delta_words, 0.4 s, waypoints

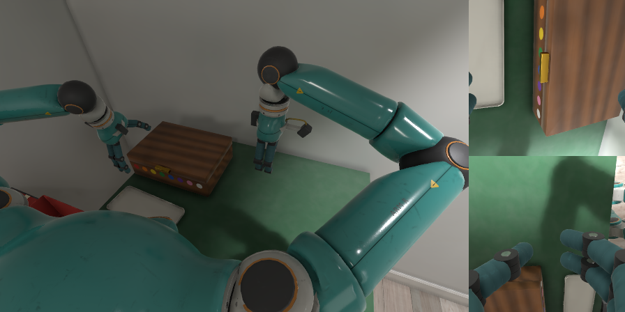R 73 406 419, 0 100 0, -39 0 -92, 24, tips 0 -21 146, 12 20 146, -12 20 147. L -316 461 548, 14 92 36, 35 -39 85, 126, tips 0 75 145, 12 -74 146, -12 -74 147. Base. Camera 1479, -2 68 74, 100 3 0

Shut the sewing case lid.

R right 0 tipaway 0 open 1t500501500i500500500m500500500 L left 1 up 6 near 2 tipaway 0t500501500i500500500m500500500 B499500500
